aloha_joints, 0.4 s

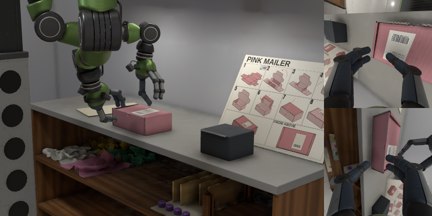R joints -63 -31 109 -11 -69 53, 293 -40 90, 79 18 -59, 58 13 81, 36, tips 0 -27 146, 12 25 146, -12 26 147. L joints -28 11 81 -3 -101 -65, 446 -52 115, -13 -54 -83, -3 84 -54, 34, tips 0 27 146, 12 -25 147, -12 -25 147. Torso joints 827. Base. Camera -735 -1424 476, 65 73 -21, 75 -67 0
[-0.494, 0.186, 1.415, -0.060, -1.771, -1.135, 0.27, 0.000, 0.027, 0.146, 0.012, -0.025, 0.147, -0.012, -0.025, 0.147, -1.095, -0.533, 1.896, -0.195, -1.212, 0.926, 0.28, 0.000, -0.027, 0.146, 0.012, 0.025, 0.146, -0.012, 0.026, 0.147, 0.827, 0.000, 0.000, 0.000]

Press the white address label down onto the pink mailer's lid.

[-0.478, 0.216, 1.324, 0.017, -1.676, -1.140, 0.39, 0.000, 0.033, 0.146, 0.012, -0.032, 0.146, -0.012, -0.032, 0.147, -1.023, -0.596, 2.013, -0.132, -1.274, 0.746, 0.40, 0.000, -0.034, 0.146, 0.012, 0.033, 0.146, -0.012, 0.033, 0.146, 0.827, 0.000, 0.000, 0.000]
